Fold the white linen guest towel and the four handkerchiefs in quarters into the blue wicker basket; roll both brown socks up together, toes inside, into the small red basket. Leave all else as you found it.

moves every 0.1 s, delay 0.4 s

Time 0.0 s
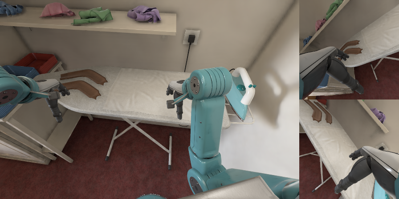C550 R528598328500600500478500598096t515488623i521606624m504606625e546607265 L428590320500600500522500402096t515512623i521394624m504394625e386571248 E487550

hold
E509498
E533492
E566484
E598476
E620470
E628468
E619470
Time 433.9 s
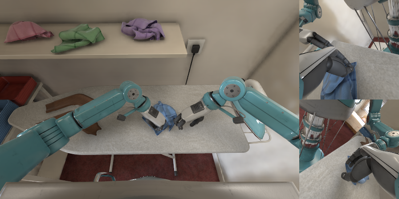C555 R542624306500600500401500484031t515524624i521570625m504570625e615581263 L510637309500600500407500537000t514453622i517447623m506455563e431591281 E500554

Li500500502
L501500500i500505500
L500500500t501497499i501506499
Rt500494501i499507501m500495497 Lt502485494i503516494m500500498
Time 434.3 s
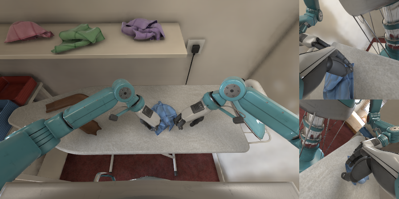C555 R542624306500600500401500484031t515524624i521570625m504570625e615581263 L505633307500600500407500537000t513454623i516445624m506456564e425590279 E500554

Rt500483502i497520502m501482483 Lt503475488i505524488m500500497
Rt501475501i496526500m502474463 Lt505469484i506530483m500500497
Rt501473499i495525498m502482459 Lt505471484i506528484m500500497
Rt500478497i496518496m501492468 Li506527484m500500497
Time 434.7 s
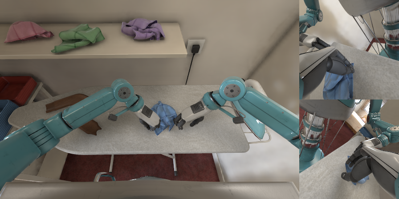C555 R542624306500600500401500484031t515524624i521570625m504570625e615581263 L504633307500600500407500537000t515457625i516446626m506456574e424590279 E500554

Ri498510497m501498486 Lt506473485m500500497
Rm500499494 Lt506474485i506525485m500500497
Rm500500497 Lt507475485i507525486m500500497
R500500500500501500500 L500499500t506480488i506520489m500500497
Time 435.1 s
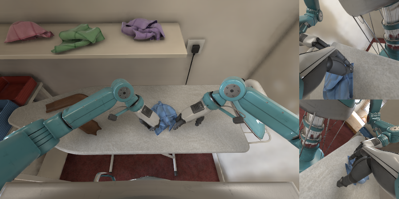C555 R542624306500600500401500484054t515501626i517596626m506545591e615581263 L504633307500600500407500537000t512455624i517448625m506456571e424590279 E500554

R498500501500503500500 L500497500t505489493i505513494m500500497
R497500502500506500500m500500499 L499493500t503496497i503505499m500500497
R495500503500509500500 L498489500t502504500i501497502m500500497
R493500503500512500500 L496487500m500499498
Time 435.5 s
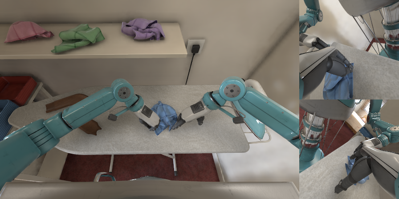C555 R542624306500600500401500484070t515488623i515602625m506544575e615581263 L504633307500600500407500537000t511454622i517448625m506456567e424590279 E500554

R492500503501515500500 L494486500t501512502i497494502m500501511
R493500504501517501500 L491486500500498500500t501509502i499498501
R493500503500517501500 L488486500500496500500i499500500
R494500503500517500500 L486488500500495500500t501504501i500503499
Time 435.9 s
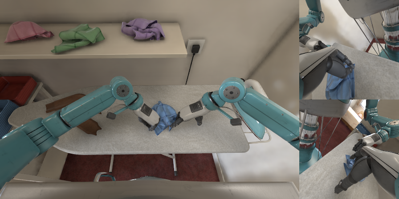C555 R540624307500600500400500495070t515488623i515602625m506544574e615582263 L503629307500600500407500537000t512455621i520447626m507456563e424589280 E500554

R494501503500516500500 L482489500500494500500t501502501i499503499
R494501503500516500500 L478490500500494500500t501501501i499502500
R494501502500516500500 L474491500500494500500t501496499i500508497m500500499
R494502501501516500500 L472492500500494500500t502484494i503520491m500500497
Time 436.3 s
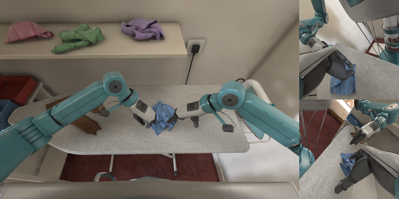C555 R537624308500600500402500520070t515488623i515602625m506544574e615583260 L499623307500600500406500533000t513464623i518444627m507457574e419587280 E500554

R496502501501514500500 L472493500499495500500t504474488i506529484
R497501501500512500500 L475495500499496500500i506523487m500500497
R498501501500509500500 L481497500500497501500t503485494i504515493m500500497
R499501501500506500500 L487499500500498501500t503494497i502506497m500500497
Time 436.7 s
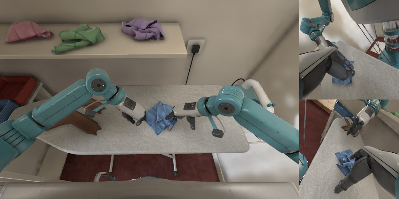C555 R535625310500600500410500543070t515488623i515602625m506544574e613586258 L489619307500600501403500524000t514464623i518451625m507457574e411585276 E500554

L494499500t502502500i501499500m500500497
L498500500t502505501i501496502m500500497
Lt501504501m500500497
Lt501502500i500499500m500499498
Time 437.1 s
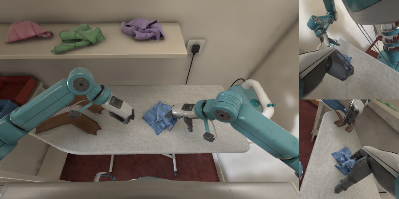C555 R533625310500600500418500557070t515488623i515602625m506544574e611589255 L479617306500600501402500519000t513461622i517453624m507457570e402583272 E500554

Lt501488496i502513494m500499500
Ri501504499m500500507 Lt503477491i504524487m500499500
Ri503504499m499508528 Lt503475489i503524486m500499499
Ri505504499m498535546 Li502521487m500500497
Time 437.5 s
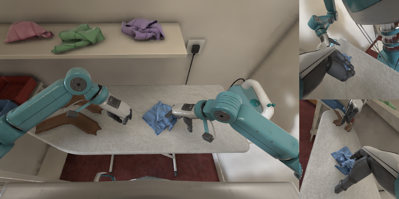C555 R533625310500600500419500558070t515488623i515602625m506544574e611590255 L478617306500600500402500518000t515466622i518449626m507457566e400582271 E500554

Ri505502500m498559542 Lt506480490i505520487m500500497
Rm499554523 Lt507482491i506519488m500500498
Rm500529505 Lt507483491i506517489
Rm500512500 Lt507484491
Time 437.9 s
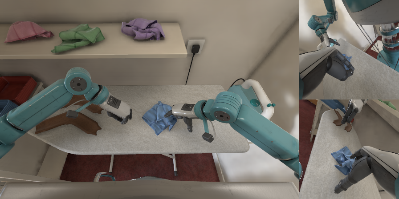C555 R533626310500600500419500558071t515488623i516604624m506543584e611590255 L478617306500600500402500518000t511460621i519455623m507455566e400582271 E500554

Rm500505500 Lt506489494i504507495
Lt505492496i504504498m500499499
Lt504496498i504502499
Lt501504502i502486508m500503508
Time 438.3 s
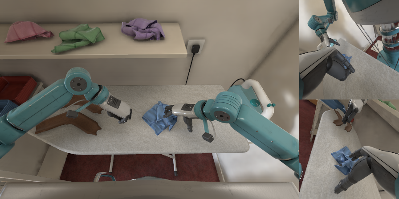C555 R533626310500600500419500558096t515487623i521606624m504602625e611590255 L478617306500600500402500518000t510453617i520465617m507455563e400582271 E500554

Lt500526508i500463512m498497536
Lt497548508i502438508m498468558
Lt498552505i505442502m499441552
Lt502542498i505465496m502446529
Lt506522496i503482495m499470506
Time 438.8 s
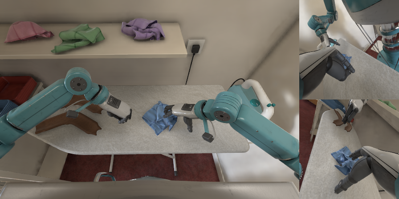C555 R533625310500600500419500558096t515488623i521606624m504606626e611590255 L478617306500600500402500518000t509453616i520465617m507454563e401582271 E500554

Li500492497m499485499
Lt504502499
Li498499500
Lt501499501
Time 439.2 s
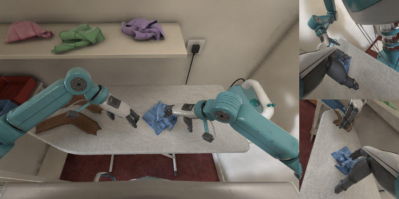C555 R533626310500600500419500558096t515488623i521606624m504606626e611590255 L478617306500600500402500518074t506500625i523404627m506418624e401582271 E500554

Lt501500501
Lt501499501i499501501
hold
hold
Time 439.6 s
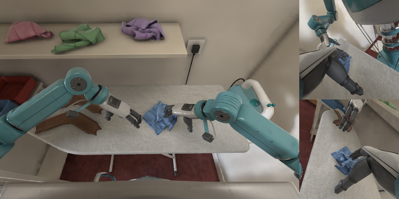C555 R533626310500600500419500558096t515488623i521606624m504606626e611590255 L478617306500600500402500518096t513514622i524392623m504395625e401582271 E500554

R499500500t500504501i500492501m500496499 Lt501499500i499500500
R499501500t500510501i500487501m500490499
R499501500t500512501i500486501m500488500
R499501500t500514500i500488500m500487500
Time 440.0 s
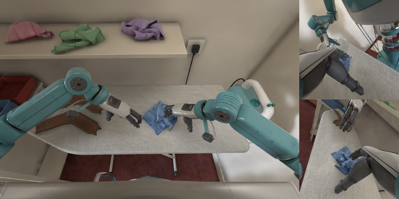C555 R533626310500600500419500558096t515488623i521606624m504606626e611590255 L478617306500600500402500518096t514513623i522394624m504394625e400582271 E500554

R498501500500499500500t500512500i500488500m500487500
R498501500t500513500i500489500m500488500
R498501500t500514500i500488500m500488500
R498501500t500512500i500488500m500488500
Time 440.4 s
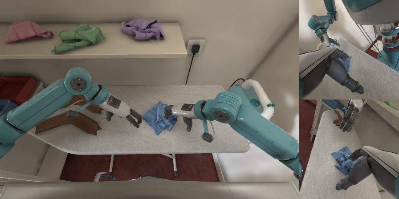C555 R533626310500600500419500558084t515496624i521593625m504597625e610590255 L478617306500600500402500518096t515512623i521394624m504394625e401582271 E500554

R498501500500499500500t500510500i500489500m500488500
R498502500t500509500i500494500m500490500
R498502500t500502500i500496500m500495500
R498501499t500503500m500497500
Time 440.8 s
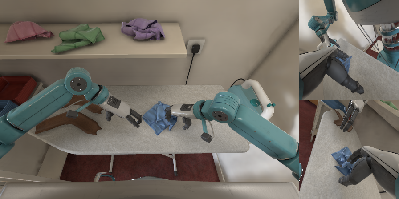C555 R532626310500600500418500557054t515512624i521580626m504582625e610590255 L478617306500600500402500518096t515512623i521394624m504394625e401582271 E500554

R497501499500499499500t500499500m500499500
R497501500t500506499i500495499m500498500
R498501501t500502500i500501500m500499500
R498501500t500504499i500498499
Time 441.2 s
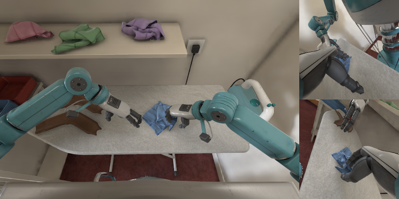C555 R531627310500600500418500557032t515522624i521569626m504570625e609591256 L478617306500600500402500518096t515512623i521394624m504394625e400582271 E500554

Rt500500501i500502500
R499501500500499500500i500501500
hold
R499501500
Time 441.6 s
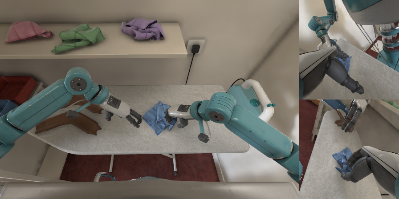C555 R530627310501600500417501556027t515525624i521566625m504568625e608591256 L478617306500600500402500518096t515512623i521394624m504394625e401582271 E500554

hold
R500500500
hold
hold
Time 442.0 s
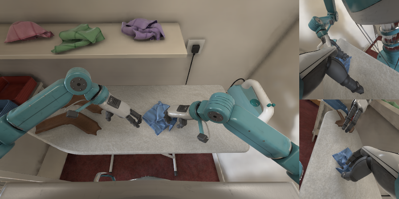C555 R530628310501600500417501555028t515525625i521567625m504568625e608591256 L478617306500600500402500518096t515512623i521394624m504394625e401582271 E500554

hold
R500502500
R500504500
R499506500
R499508500
R500510500500500501500
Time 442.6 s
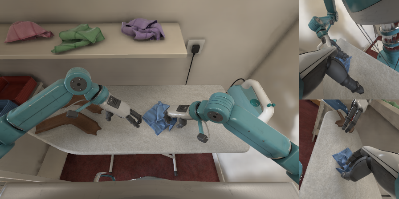C555 R530628310501600500417500555028t515525625i521568625m504568625e608592257 L478617306500600500402500518096t515512623i521394624m504394625e400582271 E500554

R500511500
R500511500
R499511500
R499510501
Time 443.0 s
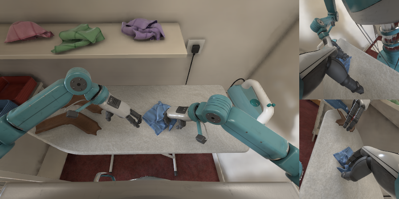C555 R529631310500600500417500555028t515525625i521568625m504568625e607592256 L478617306500600500402500518096t515512623i521394624m504394625e401582271 E500554

R500509501
R500507500
R500504500
R500502500
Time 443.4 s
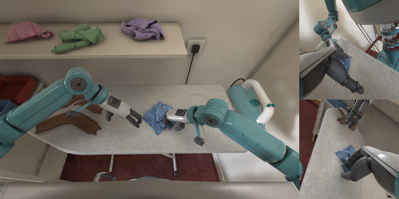C555 R529636310500600500417500555028t515525625i521568625m504568625e607593254 L478617306500600500402500518096t515512623i521394624m504394625e401582271 E500554

hold
Rm500501500
hold
hold
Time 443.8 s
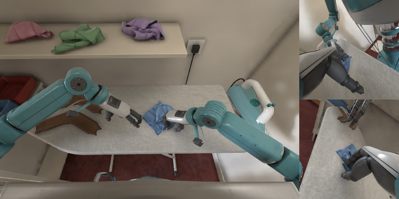C555 R529638310500600500417500555028t515525625i521568625m504568625e606594254 L478617306500600500402500518096t515512623i521394624m504394625e400582271 E500554

Rm500501501
R500501500
R500502500
hold
R500502500
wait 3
Ri500501501
hold
hold
Ri500501500
Rm499502501
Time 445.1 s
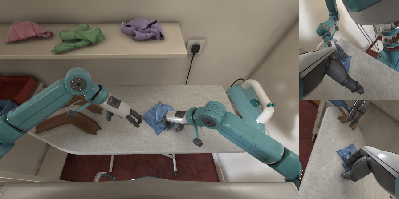C555 R529638310500600500417499555028t515525625i521568625m504568625e606594254 L478617306500600500402500518096t515512623i521394624m504394625e401582271 E500554

hold
Rt500505500i500496500m500498501
Rt500507500i500494500m500496501
Ri500494500m500495500
Rt500506500i500493500m500494500
Rt500506500i500493500m500494500
Rt500506500i500493500m500495500
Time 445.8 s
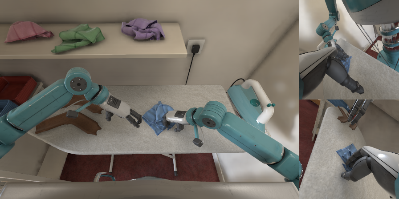C555 R529638310500600500417499555027t515526625i521568626m504568625e606594254 L478617306500600500402500518096t515512623i521394624m504394625e401582271 E500554

Rt500506499i500492499m500494499
Rt500506499i500492499m500494499
Rt500506499i500493499m500495500
Rt500504500i500495499m500495500
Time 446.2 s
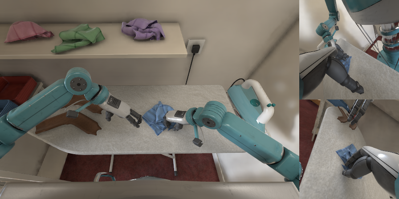C555 R529638310499600500417499555014t515533625i521561626m504563626e606594254 L478617306500600500402500518096t515512623i521394624m504394625e401582271 E500554

R500503499t500505500i500495499m500495500
Rt500505500m500495500
R501503499t500506500m500499500
Rt501508497i499494498m501497499
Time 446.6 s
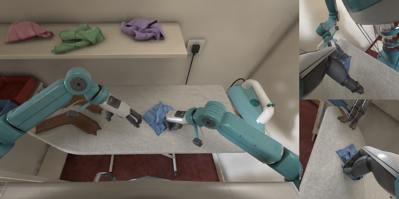C555 R529638310500600500417499555000t515540624i521552626m504556625e606594254 L478617306500600500402500518096t515512623i521394624m504394625e401582271 E500554

Rt502520491i498486494m501493496
Rt504533485i497478489m501488495
R501502500t504535484i496477488m501488495
Rt505532485m501492497
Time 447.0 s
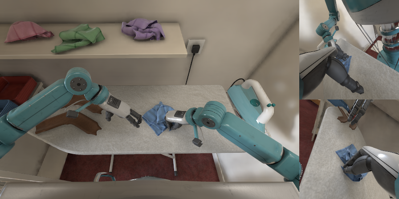C555 R529638311499600501417499555000t515541626i522551626m504553626e606594254 L478617306500600500402500518096t515512623i521394624m504394625e401582271 E500554

hold
R500502500t504531485m499492496
hold
hold
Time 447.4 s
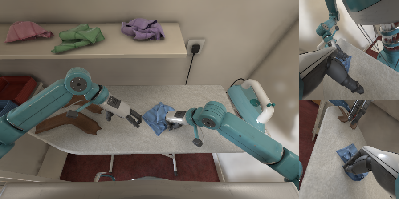C555 R529639310500600500417500555000t514546624i522549625m504548623e606594254 L478617306500600500402500518096t515512623i521394624m504394625e400582271 E500554

hold
R500503500
hold
R500502500
hold
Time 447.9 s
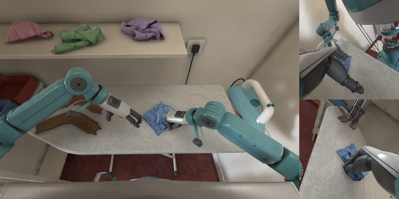C555 R529639310500600500417500555000t514547624i522549625m505547624e606594254 L478617307500600500402500518096t515512623i521394624m504394625e400582271 E500554

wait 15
R500497500
R501494499
R502488499
R503483499
R504481498500496500500
R506481497500492500500
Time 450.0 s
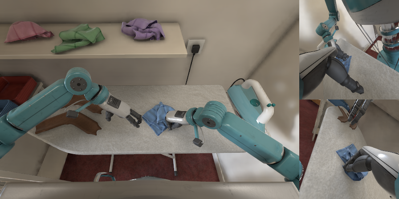C555 R529638310500600500417500555000t514548624i522549625m505547624e606594254 L478617306500600500402500518096t515512623i521394624m504394625e400582271 E500554

R509482496500489500500
R512483495500487500500t501496500i499501500m499503501
R514484495500486500500
R516486495500486500500t501496500
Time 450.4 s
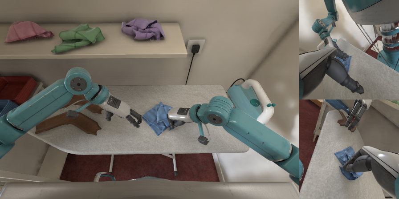C555 R531632309500600500415500553000t514548624i522549625m505548624e609592255 L478617306500600500402500518096t515512623i521394624m504394625e401582271 E500554

R516489494499487500500t501507497i499493498m500499500
R515491494499489500500t501508497m500499500
R513494495500492500500t500502499i499497499m500501501
R509496497500495500500t500499499i499499499m499502501
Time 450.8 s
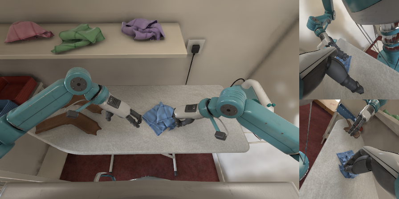C555 R536624307500600501406500534000t514544624i522552626m504549624e615585257 L478617306500600500402500518096t515512623i521394624m504394625e400582271 E500554

R505499499499497500500
R501500500t500501499
R500500500500500500500t500502499i500498499
hold
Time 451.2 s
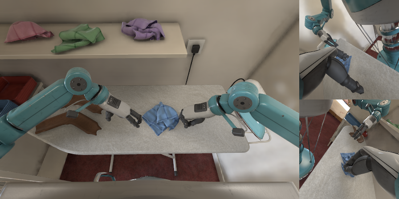C555 R542620305500600501402500520000t514544624i522551626m504548624e620579257 L478617306500600500402500518096t515512623i521394624m504394625e400582271 E500554

hold
hold
Ri500498500
hold
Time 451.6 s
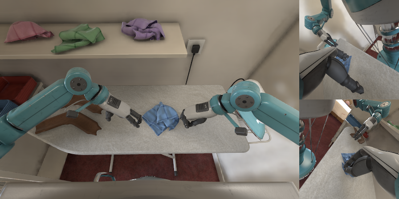C555 R543620305500600500402500518000t514543623i522551625m503550625e621578257 L478617306500600500402500518096t515512623i521394624m504394625e401582271 E500554

hold
hold
Rm501500500
hold
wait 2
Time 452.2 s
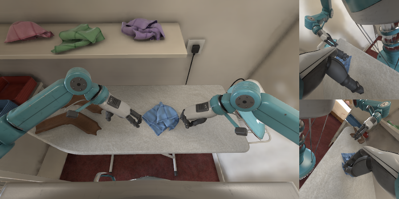C555 R543620305500600500402500518000t514543623i523551626m504550625e621578257 L478617306500600500402500518096t515512623i521394624m504394625e400582271 E500554

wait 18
Ri500499499
hold
hold
hold
hold
hold
hold
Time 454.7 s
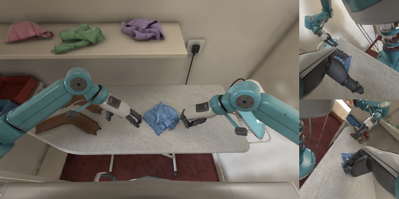C555 R543620305500600500402500518000t514543623i523551625m504550625e621578257 L478617306500600500402500518096t515512623i521394624m504394625e400582271 E500554

hold
hold
hold
hold
hold
hold
Rm500499500
hold
hold
hold
Ri499498500
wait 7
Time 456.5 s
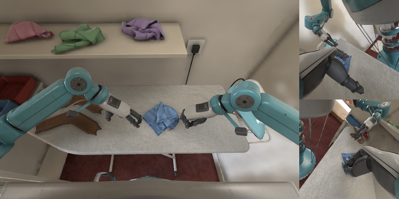C555 R543620305500600500402500518000t514543623i522551626m504550625e621578257 L478617306500600500402500518096t515512623i521394624m504394625e400582271 E500554

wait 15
Ri500499499
hold
hold
hold
hold
hold
hold
hold
hold
hold
hold
hold
hold
hold
hold
R501500500t500499500i500501500m500502500 L503500500500497500500t500488501i500505501m500507500
R502500500500499500500t499488501i500510502m500509501 L506500501500494500500t500483501i500511501m500512500
R502500501t499476501i501520502m499520502 L510501501500491500500t500483501i500512501m500513500
R503500501500499500500t500474501i500520501m500522501 L513501502500488499500t500485500i500512500m500513500
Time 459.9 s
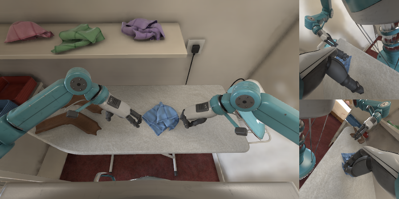C555 R543620305500600500402500518000t514543623i523552625m504550625e621578257 L478617306500600500402500518096t515512623i521394624m504394625e400582271 E500554

R504500501500498500500i499517499m500514499 L516502502500485499500t500487501i500512500m500513501
R505500501500498500500t501492500m500510499 L517502502500483500500t500488500i500512500m500512500
R505500501500498500500i499504499m500505499 L518503502500483500500t500489500i500512500m500512500
R504500501500497500500 L518503502500483500500t500491500i500512500m500512500
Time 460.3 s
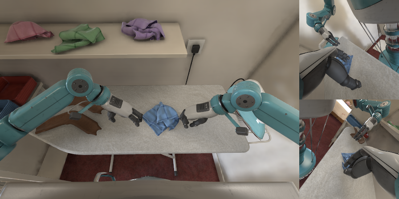C555 R544620305500600500402500518011t513534624i523561627m504558626e621578257 L481617307500600500401500510078t515497624i521404625m504405625e401583271 E500554

R504500501 L517504501500482500500t500492500i500512500m500512500
R504500501500498500500t501501500 L517504501501482500500t500499500i500502500m500501500
R505500501500498500500i499500499 L517504502501483500500t501489498i500508499m500503499
R505500501500498500500 L516504502500483500500t500499500i500503500m500503500
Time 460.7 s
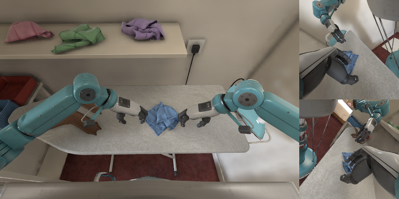C555 R545620305500600500401500515044t514516624i522576626m504574626e622577256 L487618308500600500401500489052t515485624i521417625m504418625e405587270 E500554

R504500501500497500500 L516505501501482499500t500494499i500507499m500504499
R504500501500496500500 L516505500502482499500t501485496i500512497m500508498
R505500501500495500500 L515505501501483499500t499500500i500501500m499500500
R505501501500495500500 L515506501501483499500t499505501i500496501m500499501
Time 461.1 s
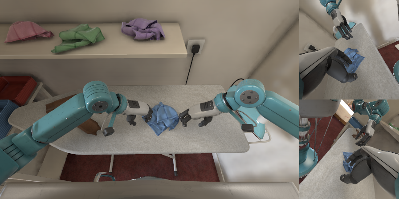C555 R548620306500600500401500511044t515517624i522576626m504576625e623576256 L495620309500600500408500460034t515476624i521428625m504427625e412592269 E500554

R505501501500495499500 L515508501502483499500i500493502
R505500501500496500500 L515507501502483499500
R504499501500496500500 L515507500502482499500
R504500501500495500500 L515508500502483499500
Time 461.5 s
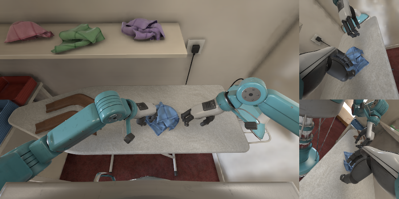C555 R549620306500600500400499506044t515517624i521576625m504576625e623575257 L502622309501600501422502437013t516465622i521439624m504434624e420598266 E500554

R504500501500496500500 L513508500502485499500
R504500501500497500500 L511507500502487499500
R503500501500497500500 L508505500501490499500
L505503500501493499500
